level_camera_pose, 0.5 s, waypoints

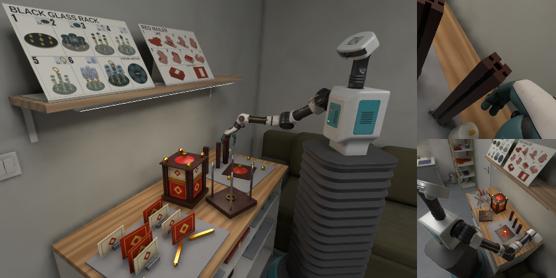R 158 620 1668, 1 100 0, -100 1 0, 55, tips 15 12 124, 24 82 125, 6 82 125, -10 40 66, -21 39 60. Base. Camera 724, 0 33 94, 100 0 0
R540655667501600500400501500055t500500500i500500500m500500500r500500500l500500500 B500500500

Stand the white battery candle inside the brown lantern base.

R539658667500600500400500500055
